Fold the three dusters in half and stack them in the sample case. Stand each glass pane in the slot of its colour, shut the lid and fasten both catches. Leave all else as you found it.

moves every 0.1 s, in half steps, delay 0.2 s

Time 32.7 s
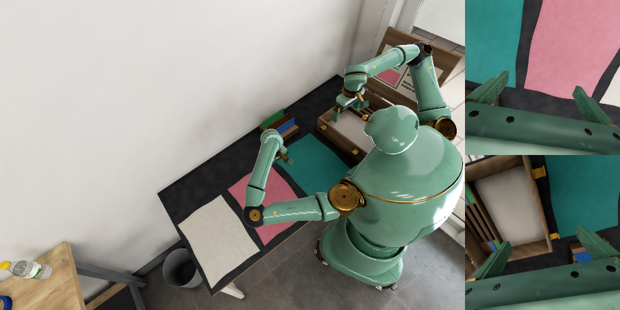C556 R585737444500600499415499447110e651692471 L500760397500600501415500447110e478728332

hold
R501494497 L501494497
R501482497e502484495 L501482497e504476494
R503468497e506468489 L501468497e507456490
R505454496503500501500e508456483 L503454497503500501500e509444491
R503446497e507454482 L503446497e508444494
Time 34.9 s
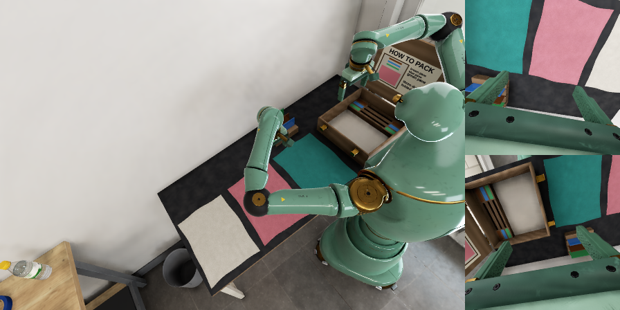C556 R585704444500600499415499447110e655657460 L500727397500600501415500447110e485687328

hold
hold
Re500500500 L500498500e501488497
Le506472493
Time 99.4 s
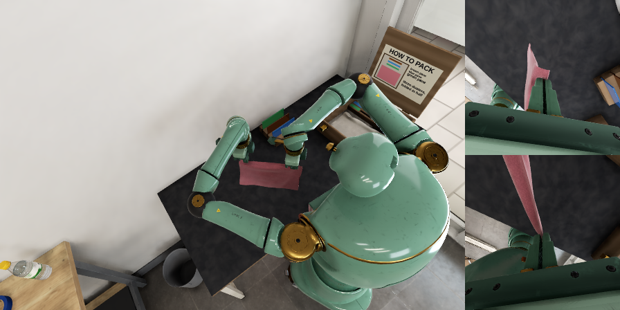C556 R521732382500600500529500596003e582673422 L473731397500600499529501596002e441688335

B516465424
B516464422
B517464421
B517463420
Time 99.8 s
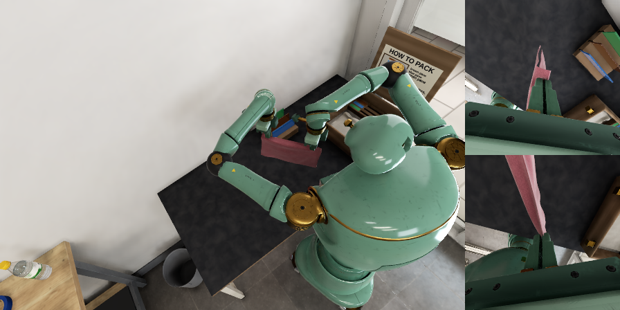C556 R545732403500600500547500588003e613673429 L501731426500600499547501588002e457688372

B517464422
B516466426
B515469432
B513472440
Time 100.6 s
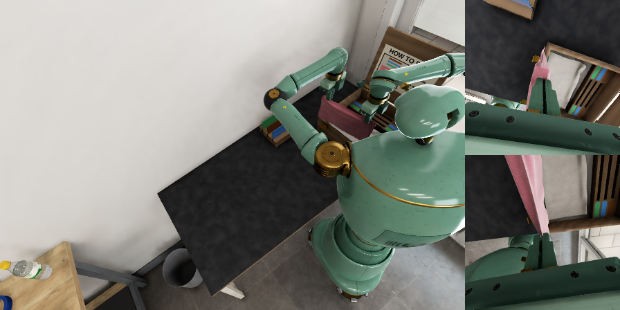C556 R604732427499600500579501562003e676673424 L573731466499600499579502562002e510688434

hold
hold
hold
hold
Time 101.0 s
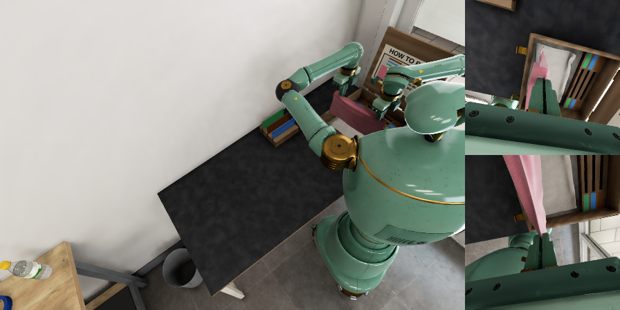C556 R613732429499600500582501557003e685673421 L585731469499600499582502557002e520688442

hold
hold
hold
hold
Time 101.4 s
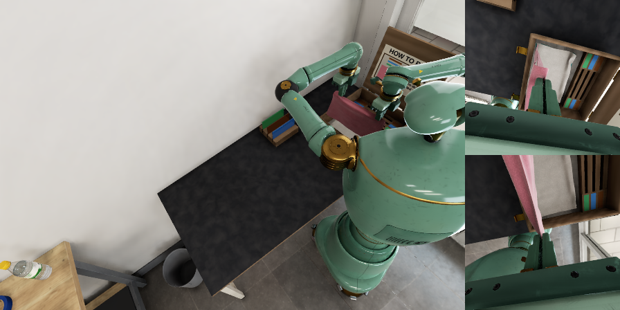C556 R613732428499600500582500557003e685673422 L585731469499600499582501557002e520688442

hold
R497508497 L497508497
R493520494 L493520494
R487538490 L487538490
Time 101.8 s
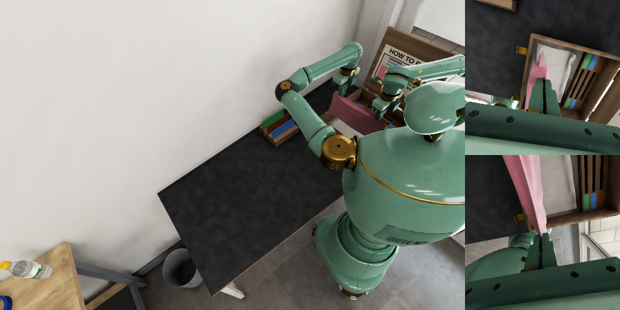C556 R613732428499600500582500557003e685673422 L584731469499600499582501557002e520688442

R481552487 L482552488
R477568484 L476568486501500497500
R477576484 L476576486
R486576489 L486578493
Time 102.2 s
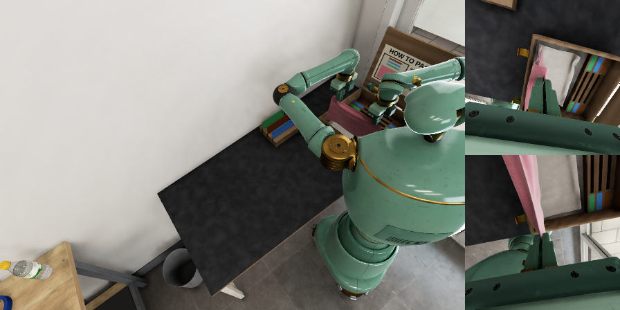C556 R610739427500600500582500557003e682677423 L582739468499600499582501557002e517693440

R502574499 L501572502
R521570513 L521568513
R538566522 L537564523502502499500
R551562530 L549560531
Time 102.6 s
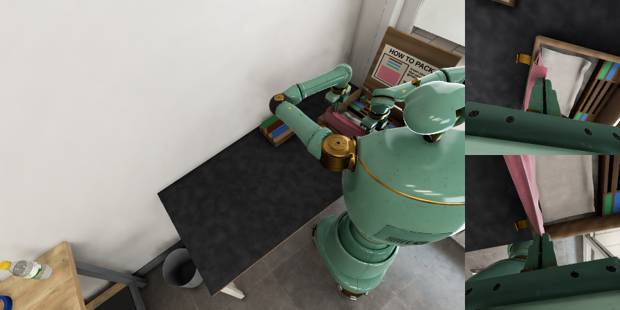C556 R608755425500600500582500557003e679687426 L579755466500600499582500557002e514704438

R555560535 L555558535
R557558534 L556558537
R557560536 L557558536
R557560536 L557558536
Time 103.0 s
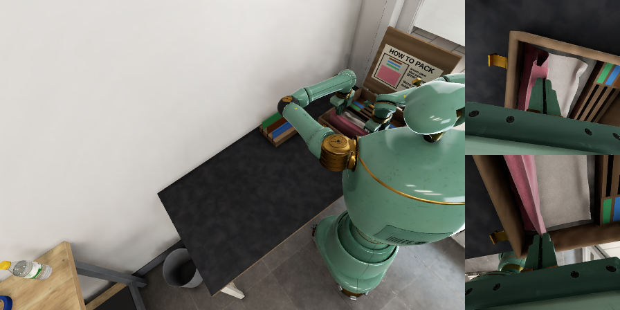C556 R616768431500600500582500557003e686694425 L588768473500600499583500556002e523712442

R557558536 L556558537
R557558536 L556556537
R555556535 L552552534
R545546528 L545542528
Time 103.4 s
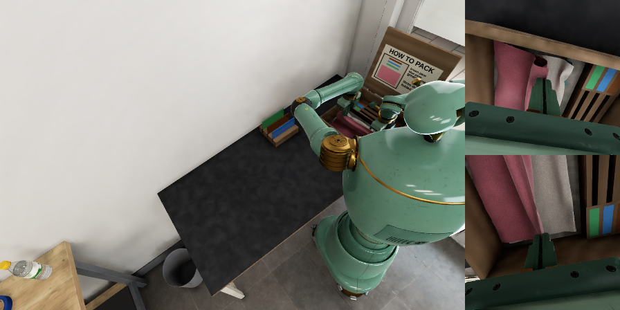C556 R628781439500600500582500557003e694701424 L600781480500600499583501556002e538720445

R533534520 L534532522
R521520513 L519518513
R511510506500500500523 L510508507502498499524
hold
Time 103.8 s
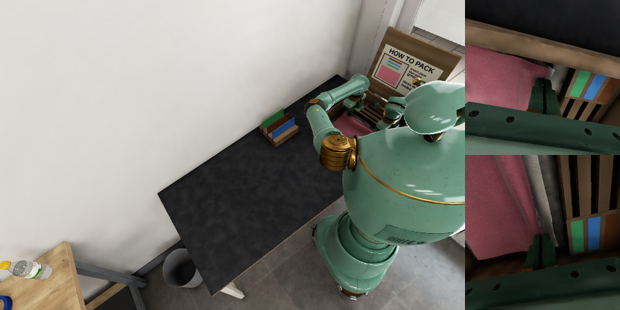C556 R637791445499600500582501557003e699706422 L609791487500600499583501556002e552725445

L503500501502500499500
hold
L499498498
hold
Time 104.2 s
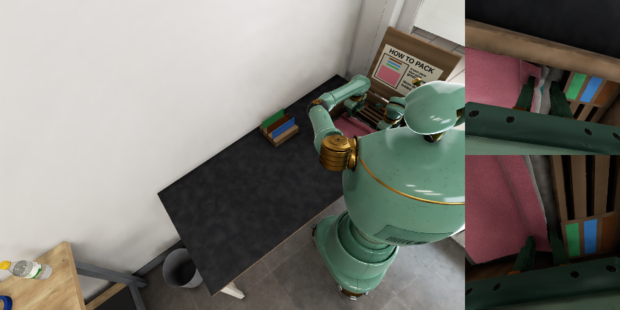C556 R639792446499600500582501557026e700707421 L610792488500600500582500557026e554726445

hold
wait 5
L502500499
hold
hold
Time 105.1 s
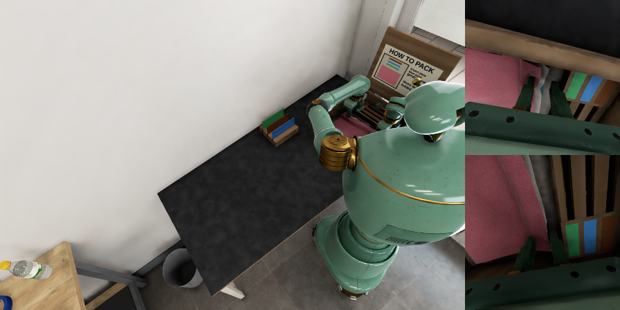C556 R639792446499600500582501557026e700707421 L610792488500600500582500557026e553726445

hold
R500494500 L500492500
R500486500500500500507 L500484500500500500508
R499474498 L497470497
R493464494500500500509 L488462492500500500516
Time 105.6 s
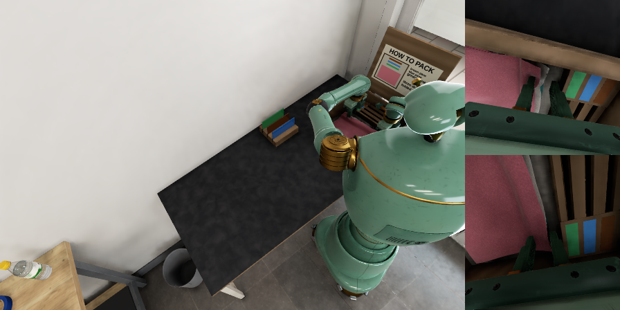C556 R639791447499600500582501557028e700707421 L610791488500600500582500557026e554726445

R477456484 L471454480
R462452473 L453448468
R444450463 L438442460
R435446457 L430438455
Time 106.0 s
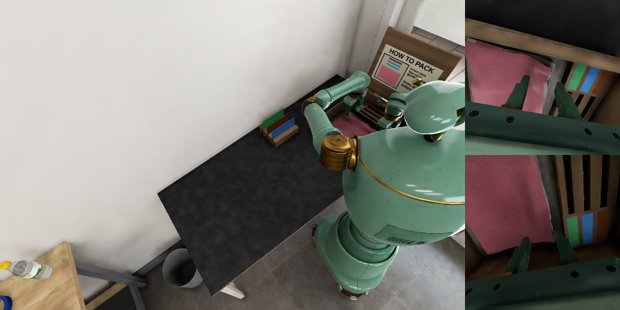C556 R636784444499600500582501557042e700702422 L606783485501600500582499557043e548722446

R435440457 L432428456
R441432461500500500503 L438422460
R450422467 L444422468499496503500
R459414472 L446430476499490503497
